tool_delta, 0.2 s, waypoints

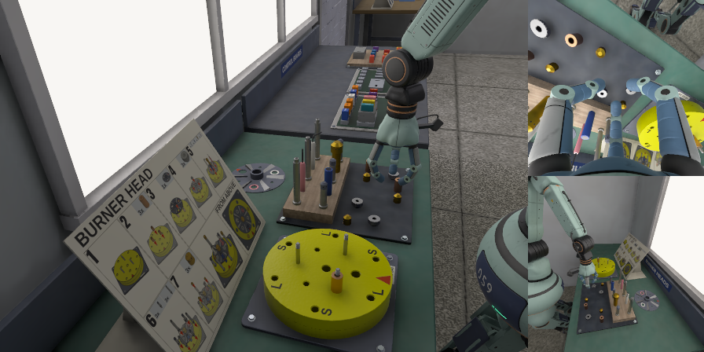R 271 487 798, -1 100 -1, -34 -1 -94, 36, tips 0 -27 147, 23 13 147, -23 13 147. Base. Camera 1448, -3 51 86, 100 5 0

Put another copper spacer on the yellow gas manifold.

R508448504501500500501t500499499i500501499m500501499 B500500500
